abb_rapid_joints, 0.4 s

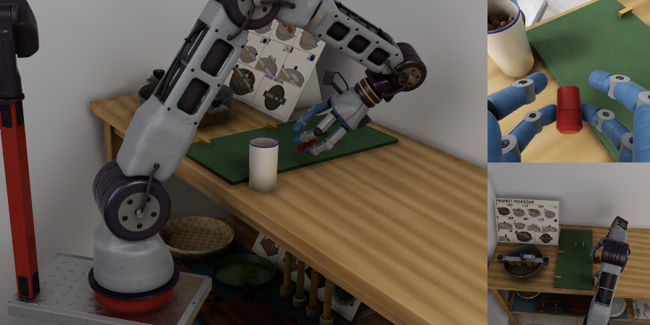R joints 54 26 95 20 104 -74, 614 -268 74, -14 74 -66, 96 26 9, 39, tips 18 -28 147, 18 28 146, -18 17 145, -18 -17 145. Torso joints 173. Camera -901 -531 656, 89 23 -38, 26 -97 2
MoveAbsJ [54.0,25.6,95.5,19.6,104.1,-74.4], vmax, fine, tool0;
g_MoveTo 39.2;
Set_thumb [18.2,-27.5,146.6];
Set_index [18.4,27.6,146.3];
Set_middle [-18.4,17.4,144.5];
Set_ring [-18.4,-17.3,144.6];
Set_torso [173.3];

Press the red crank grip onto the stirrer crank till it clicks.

MoveAbsJ [42.7,12.5,98.7,20.4,95.7,-84.0], vmax, fine, tool0;
g_MoveTo 39.3;
Set_thumb [18.2,-27.3,146.5];
Set_index [18.4,27.7,146.3];
Set_middle [-18.4,0.8,137.7];
Set_ring [-18.4,-0.7,137.8];
